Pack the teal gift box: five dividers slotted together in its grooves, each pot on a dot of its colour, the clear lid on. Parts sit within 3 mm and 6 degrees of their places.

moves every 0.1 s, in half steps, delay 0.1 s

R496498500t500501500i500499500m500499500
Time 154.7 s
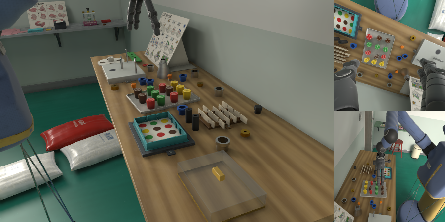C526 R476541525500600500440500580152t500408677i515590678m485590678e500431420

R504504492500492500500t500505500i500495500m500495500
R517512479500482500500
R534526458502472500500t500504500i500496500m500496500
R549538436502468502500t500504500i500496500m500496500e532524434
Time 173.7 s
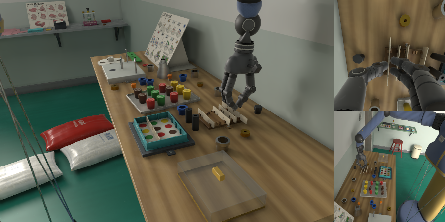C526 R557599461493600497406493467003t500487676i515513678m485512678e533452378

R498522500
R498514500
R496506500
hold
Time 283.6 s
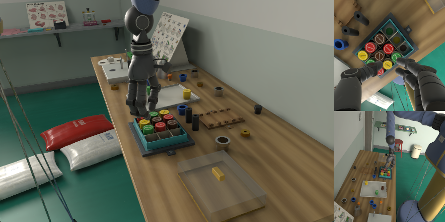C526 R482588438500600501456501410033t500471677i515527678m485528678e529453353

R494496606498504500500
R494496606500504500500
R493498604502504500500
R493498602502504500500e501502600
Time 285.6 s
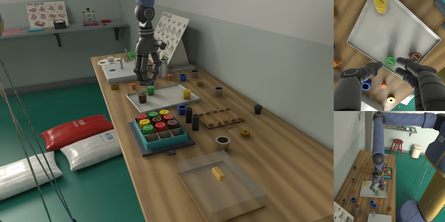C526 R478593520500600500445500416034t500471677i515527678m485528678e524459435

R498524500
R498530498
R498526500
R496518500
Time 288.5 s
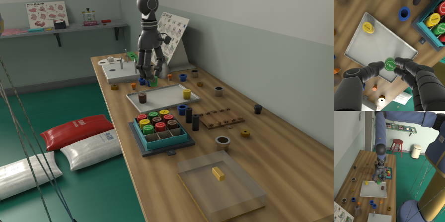C526 R484583499501600501445501417024t500476677i515523678m485523678e531451413

R525498399498502500500e510490394
R525498397e506490388
R526496395
R526496395
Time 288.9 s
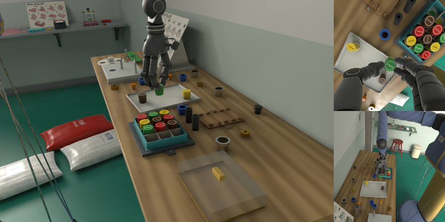C526 R491583476500600501444501417024t500476677i515523678m485523678e533449390

R526498395498502500500
R525498397e484494381
R525498399500502500500e476494379
R525498397e470492376
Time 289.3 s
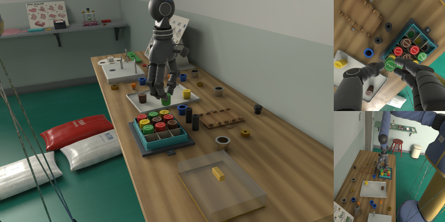C526 R497583453500600500443500418024t500476677i515523678m485523678e531449364

R523502399
R521514413498502500500
R516532433
R508548464
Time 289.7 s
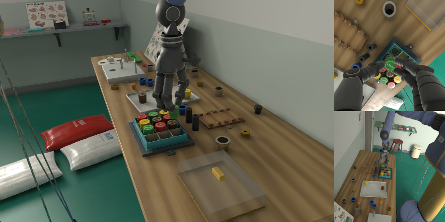C526 R503585432500600501442501419024t500476677i515523678m485523678e525448339

R503558490
R498552500e503522510
R498536502
R496516500
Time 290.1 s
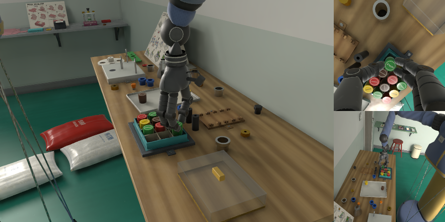C526 R505597427500600500442500419024t500476677i515523678m485523678e524454338

hold
hold
hold
Rt500505499i500496499m500496499
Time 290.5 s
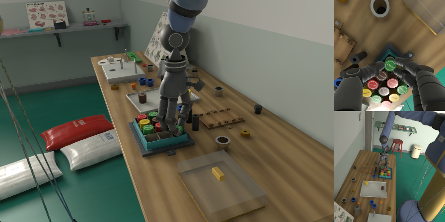C526 R504599427500600500442500419024t500476677i515523678m485523678e524455338

Rt500502500i500499500m500499500
Rt500499500i500501500m500501500
Rt500498500i500502500m500502500
Rt500497500i500503500m500503500
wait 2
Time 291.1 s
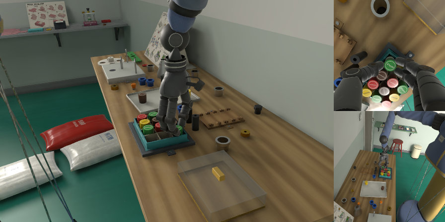C526 R504599427500600500442500419030t500473677i515525679m485525679e524455338

hold
R498494502t500500499i500500499m500500499
R498474502
R498454504t500499500i500501500m500501500
R501446526
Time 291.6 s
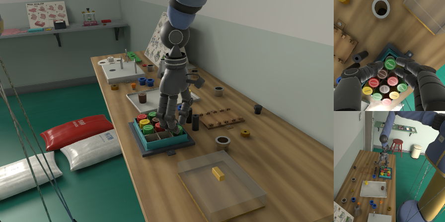C526 R505596427500600500442500419031t500472677i515526678m485526678e524454338

R505452552
R512468583500498500500t500499500i500501500m500501500e526484573
R515486601e531488596
R515496605498498500500e529500604
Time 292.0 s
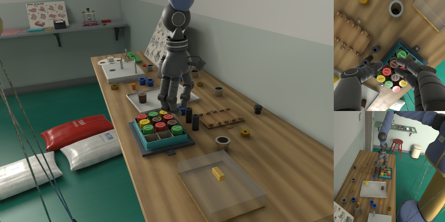C526 R507588440500600501442500418033t500471677i515527678m485527678e527450346

R515496605e523506597
R515496605e517508597
R515496605502498498500e513502599
R515496605
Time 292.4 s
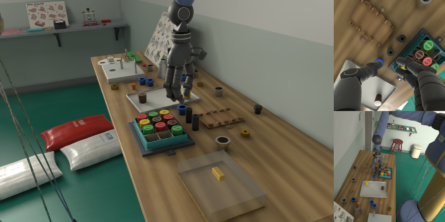C526 R510587463500600499443499418034t500471677i515528678m485528678e532450369

R515496605500498500500
R516496607500498500500
R515500605
R515502605502498498500
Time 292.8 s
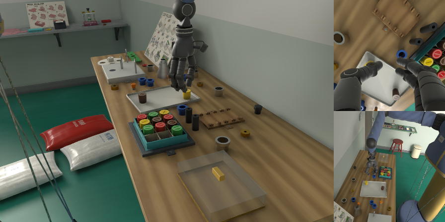C526 R514588486499600499444499417034t500471677i515528678m485528678e533450391

R513508599
R508520569e490518568
R504526536e494518538
R501516512502498498500
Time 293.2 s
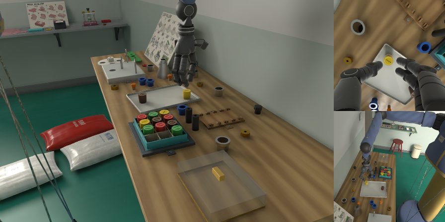C526 R517591505500600499445499417034t500471677i515528678m485528678e531453410

R498504500
R498494500
hold
hold
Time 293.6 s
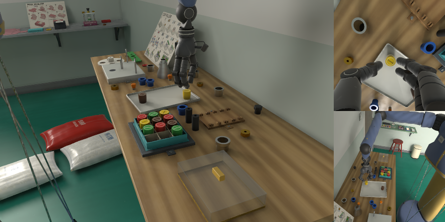C526 R517593505500600500446500416034t500471677i515528678m485528678e531454412

hold
R498512500
R498524500
R496530500
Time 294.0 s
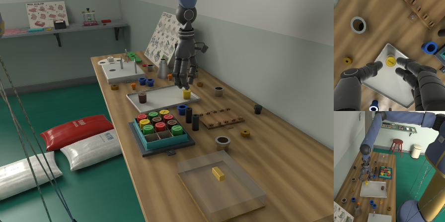C526 R517595505500600500446500416034t500471677i515528678m485528678e531455412

R496526500
R498518500
R498508500
hold
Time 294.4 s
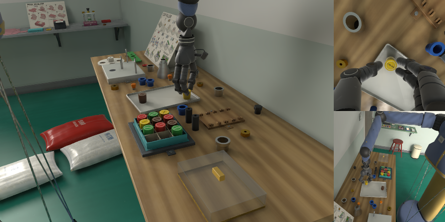C526 R517600505500600500446500416034t500471677i515528678m485528678e530459413

R496498500
Rt500505500i500495500m500495500
Rt500506500i500494500m500494500
Rt500506500i500494500m500494500
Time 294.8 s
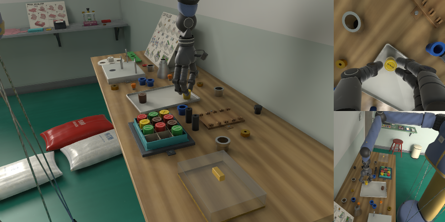C526 R517601505500600500446500416030t500473677i515525678m485525678e530460413

Rt500501500i500498500m500494500
Rt500503499i500497499m500498499
Rt500506498i500495498m500496498
Ri500496498m500497498
Rt500507498i500495499m500496499
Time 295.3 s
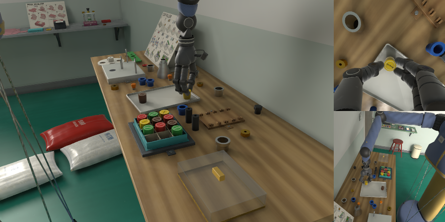C526 R517601505500600500446500416025t500475677i515523678m485523678e530460413

hold
hold
R498484500
R498468500
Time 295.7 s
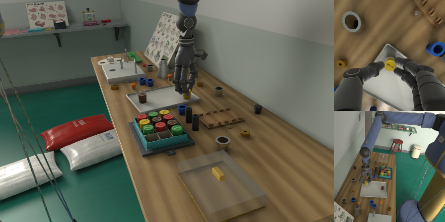C526 R517601505500600500446500416024t500476677i515523679m485523678e530460413

R498452500
R496442496
R491438480e505464478
R484440457500498500500e508460458
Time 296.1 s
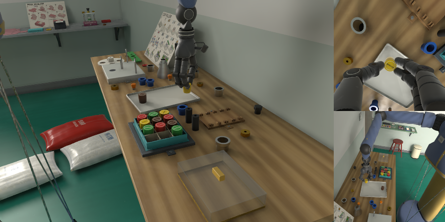C526 R517592505500600501446501416024t500476677i515523679m485523678e531455410

R476460429500496500500
R471482404498496502500
R471490396498496502500
R467498396500494502500
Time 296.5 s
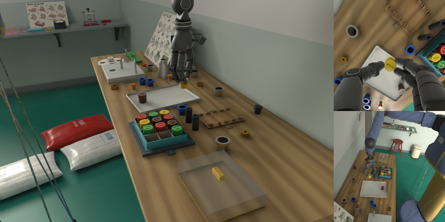C526 R513583490501600501447501415024t500476677i515523679m485523678e533448396

R467498398500494500500e495498408
R467498398498496500500e495496408
R467498396498496500500e491498403
R467502396498496502500e487504399
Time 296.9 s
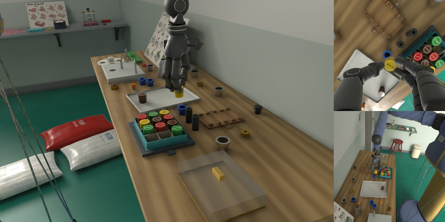C526 R507583468501600501451501413024t500476677i515523679m485523678e533447376

R469496396500496502500e481498395
R467496396498496500500
R467498396498494500500
R469498402
